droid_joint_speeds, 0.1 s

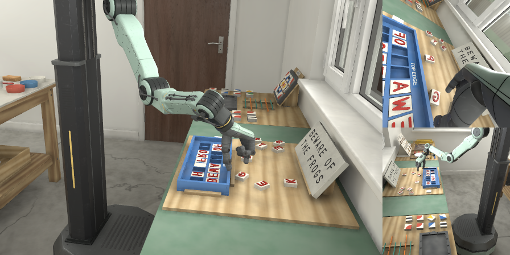R joints 46 38 64 40 -95 -89, 609 -359 85, 12 -6 -99, 69 72 4, 40, tips 19 16 148, 20 97 150, 7 52 89, -13 48 80. Torso joints 639. Base. Camera 599 -1521 614, -13 93 -33, 99 15 3

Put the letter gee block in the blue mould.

[-0.20, 0.16, -0.51, -0.05, -0.02, -0.90, 0.65, 0.000, 0.000, 0.000, 0.000, 0.000, 0.000, 0.000, 0.000, 0.000, 0.000, 0.000, 0.000, 0.000, 0.000, 0.000, 0.00]
